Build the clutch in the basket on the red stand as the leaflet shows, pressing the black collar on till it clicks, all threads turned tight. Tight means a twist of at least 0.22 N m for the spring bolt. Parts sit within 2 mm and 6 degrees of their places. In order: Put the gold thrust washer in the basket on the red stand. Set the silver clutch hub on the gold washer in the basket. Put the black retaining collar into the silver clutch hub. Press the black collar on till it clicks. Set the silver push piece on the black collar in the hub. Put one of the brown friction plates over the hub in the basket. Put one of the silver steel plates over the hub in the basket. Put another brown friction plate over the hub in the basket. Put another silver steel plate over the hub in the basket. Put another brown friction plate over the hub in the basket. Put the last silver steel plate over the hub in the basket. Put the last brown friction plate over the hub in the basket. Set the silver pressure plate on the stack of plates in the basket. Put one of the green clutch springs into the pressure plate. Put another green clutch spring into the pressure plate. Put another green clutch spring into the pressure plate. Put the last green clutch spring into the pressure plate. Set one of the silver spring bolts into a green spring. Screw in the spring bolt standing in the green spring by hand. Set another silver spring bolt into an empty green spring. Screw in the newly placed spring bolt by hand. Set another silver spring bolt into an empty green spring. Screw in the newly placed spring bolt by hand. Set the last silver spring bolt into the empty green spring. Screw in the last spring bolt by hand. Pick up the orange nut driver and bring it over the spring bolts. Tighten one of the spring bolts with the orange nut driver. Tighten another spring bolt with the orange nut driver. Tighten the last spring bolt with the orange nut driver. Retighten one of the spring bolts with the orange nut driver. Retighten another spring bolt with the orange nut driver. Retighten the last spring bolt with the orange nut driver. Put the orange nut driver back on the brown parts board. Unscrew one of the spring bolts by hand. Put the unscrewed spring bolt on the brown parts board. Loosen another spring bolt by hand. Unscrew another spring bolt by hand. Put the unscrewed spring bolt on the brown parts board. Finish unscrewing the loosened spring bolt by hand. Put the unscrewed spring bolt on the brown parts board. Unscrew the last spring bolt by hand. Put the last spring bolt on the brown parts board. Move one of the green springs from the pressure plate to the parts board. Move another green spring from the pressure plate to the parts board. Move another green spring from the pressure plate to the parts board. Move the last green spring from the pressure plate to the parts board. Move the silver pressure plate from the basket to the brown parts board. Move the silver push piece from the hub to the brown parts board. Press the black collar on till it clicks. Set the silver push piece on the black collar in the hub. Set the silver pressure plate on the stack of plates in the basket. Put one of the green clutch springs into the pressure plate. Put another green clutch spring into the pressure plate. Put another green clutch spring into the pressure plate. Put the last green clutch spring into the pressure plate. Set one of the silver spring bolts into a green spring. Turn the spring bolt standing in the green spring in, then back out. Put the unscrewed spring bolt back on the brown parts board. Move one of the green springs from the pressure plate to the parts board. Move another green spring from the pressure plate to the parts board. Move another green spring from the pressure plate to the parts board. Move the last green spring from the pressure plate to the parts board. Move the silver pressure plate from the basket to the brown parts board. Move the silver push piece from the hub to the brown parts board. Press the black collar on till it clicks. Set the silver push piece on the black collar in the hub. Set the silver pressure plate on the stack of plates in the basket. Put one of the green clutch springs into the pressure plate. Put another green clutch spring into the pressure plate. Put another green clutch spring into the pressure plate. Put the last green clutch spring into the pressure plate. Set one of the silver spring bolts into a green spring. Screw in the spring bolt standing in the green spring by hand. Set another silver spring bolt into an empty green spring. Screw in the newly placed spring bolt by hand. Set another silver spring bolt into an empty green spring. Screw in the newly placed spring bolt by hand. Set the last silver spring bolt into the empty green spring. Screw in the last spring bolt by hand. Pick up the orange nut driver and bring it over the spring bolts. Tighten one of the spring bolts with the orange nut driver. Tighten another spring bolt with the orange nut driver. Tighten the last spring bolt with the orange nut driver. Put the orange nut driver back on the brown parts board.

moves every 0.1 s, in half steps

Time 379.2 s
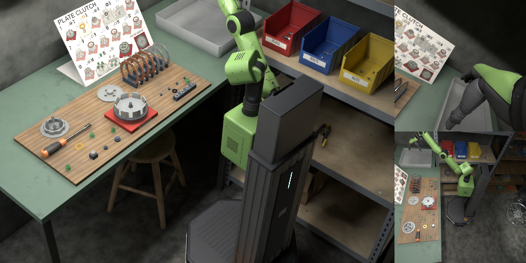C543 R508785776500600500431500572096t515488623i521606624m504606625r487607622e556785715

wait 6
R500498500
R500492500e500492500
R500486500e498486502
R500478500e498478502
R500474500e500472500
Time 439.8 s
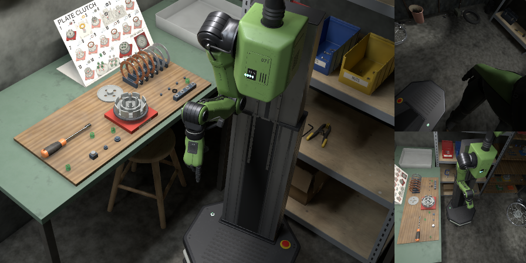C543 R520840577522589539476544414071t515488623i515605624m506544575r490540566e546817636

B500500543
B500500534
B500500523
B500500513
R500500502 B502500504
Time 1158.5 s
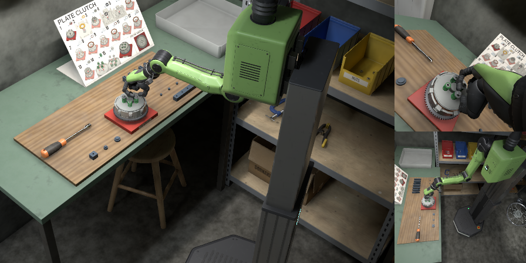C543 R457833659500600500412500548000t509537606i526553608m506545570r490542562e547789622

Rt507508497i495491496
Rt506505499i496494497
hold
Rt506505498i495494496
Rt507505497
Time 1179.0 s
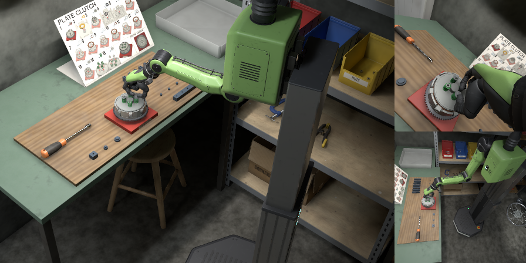C543 R456833659500600500412500548004t515532606i522559608m506545569r490541562e547789622

Rt491502500i507497500
Rt496503500i503495499
Rt502506499i498493498
Rt506509498i495491497
Rt507507498i496493497
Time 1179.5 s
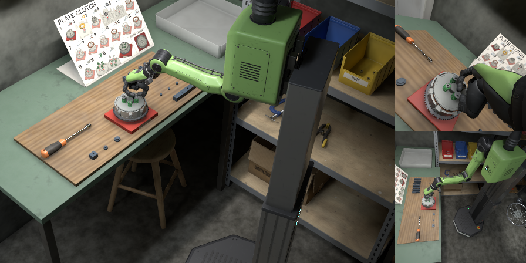C543 R456833659500600500412500548000t511537607i525553608m506545569r490541562e547789622

hold
Ri496494496
hold
Rt506506497
hold
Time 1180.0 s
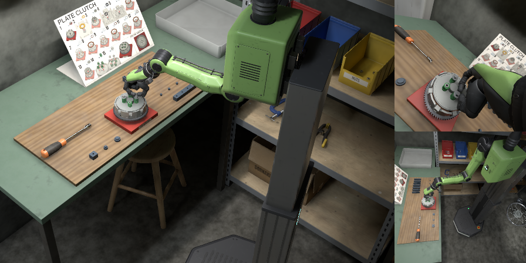C543 R457833659500600500412500548000t513537607i522554608m506545569r490541562e547789622

Rt506506496
Rt506506496
Rt506506496
Rt503498500i499501500
Ri499503500
Rt502496500i500505500
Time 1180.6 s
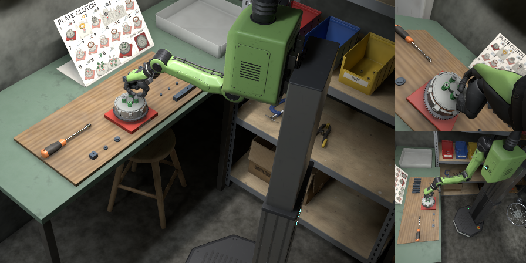C543 R457833659500600500412500548000t515535606i521554608m506545569r490541562e547789622

Rt500498500i501504500
Rt497499500i503502500
Rt494501500i505499500
Rt493501500i505498500
Rt496502500i503497500
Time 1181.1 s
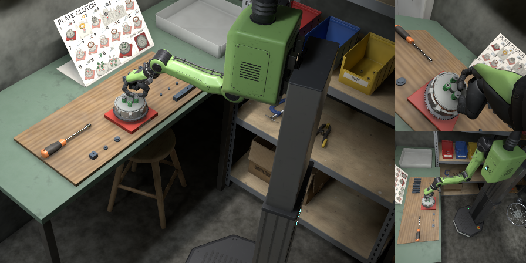C543 R457833659500600500412500548002t511534606i526557608m506545569r490541562e547789622

Rt501504499i499495498
Rt505508498i496492497
Rt506509497i495491496
Rt506505498i496493497
hold
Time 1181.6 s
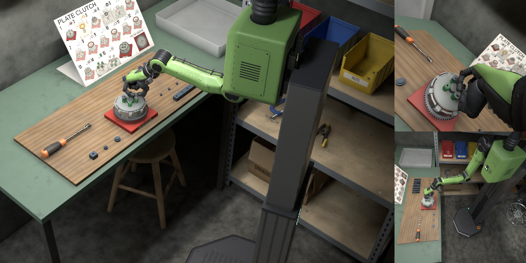C543 R456833659500600500412500548000t511537607i525553608m506545569r490541562e547789622

hold
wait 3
Rt506506497
hold
Ri496494496
Rt501499500i499502500
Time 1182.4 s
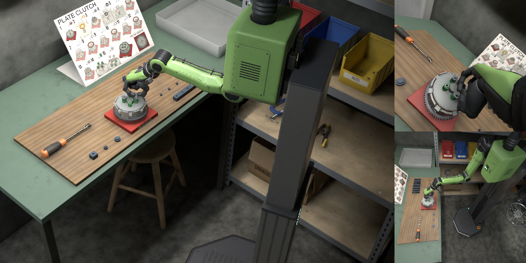C543 R456833659500600500412500548000t513536607i523553608m506545569r490541562e547789622

Rt500498499i501504499
Rt499497500
Rt498498500i503502500
R500498500t497499500
Rt497500500i502499500
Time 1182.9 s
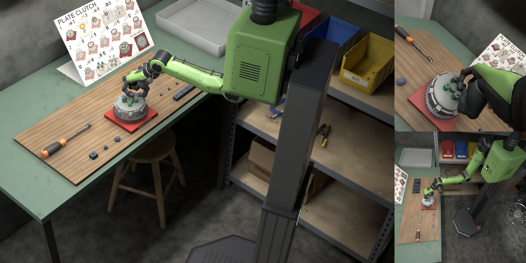C543 R457833659500600500412500548002t510534606i526557608m506545569r490541562e547789622

Rt498501500
Rt500502500i499496500
Rt504506498i497493498
Rt506508498i495491497
Rt506506499
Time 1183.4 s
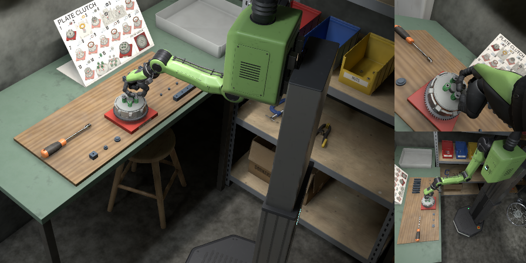C543 R456833659500600500412500548000t511537606i526553608m506545569r490541562e547789622

hold
Rt506505498
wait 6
Rt501499500i499500499
Rt500498499i500503499
Rt499497499i501504499
R500498500
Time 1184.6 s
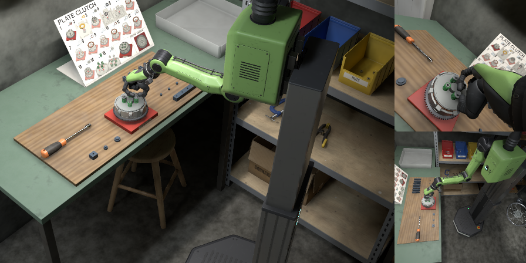C543 R457833659500600500412500548001t512535606i525556608m506545569r490541562e547789622

Rt498499500i502501500
Rt498500500
hold
Rt500501500i500498500
Rt502504500i497495499
Rt505508498i495491497
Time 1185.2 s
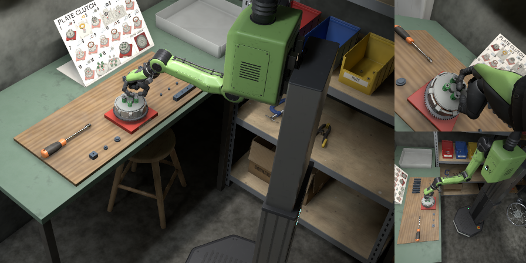C543 R457832659500600500412500548000t510536606i526554607m506545569r490541562e547789622

Rt505508498i495491497
Rt506505499i497493497
Rt506506498i497494496
hold
Rt505506497
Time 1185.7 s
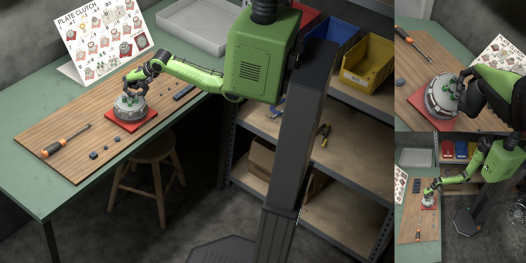C543 R456832659500600500412500548000t512537607i525553609m506545569r490541562e547789622

hold
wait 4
Rt499498499i500501499
Rt498497499i501504499
Ri502504500
Ri502502500
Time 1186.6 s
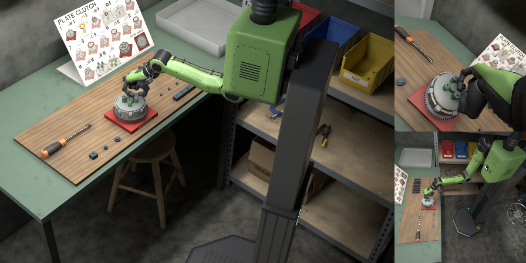C543 R457833659500600500412500548001t510534606i526556608m506545569r490541562e547789622

Rt499500500i502500500
Rt498500501
Ri500499500
Rt501503500i498496499
Rt505507498i496493498
Rt507509497i495491497
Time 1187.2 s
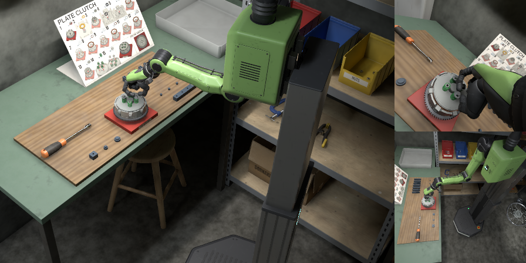C543 R456832659500600500412500548000t511537606i526553607m506545569r490541562e547789622

Rt506505498
hold
Ri496494496
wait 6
Rt500499500i499501499
Rt498498500i501503499
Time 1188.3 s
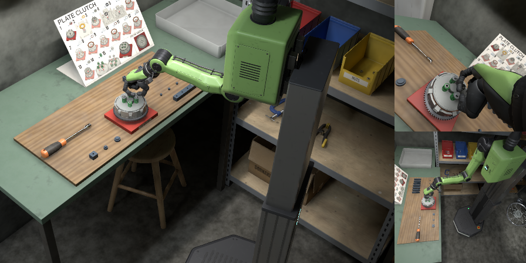C543 R456832659500600500412500548000t512537606i525553609m506545569r490541562e547789622

Rt498497500i502504499
hold
Rt499499500i502501500
Rt499500500
hold
Rt501502500i499497500
Rt503505498i496494498
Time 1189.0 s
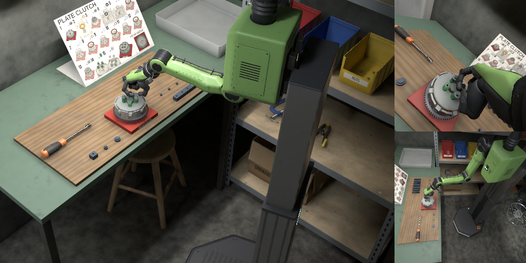C543 R457832659500600500412500548001t509535606i527556608m506545569r490541562e547789622

Rt506508498i495491497
Rt506506498i495493497
hold
hold
Ri499494497
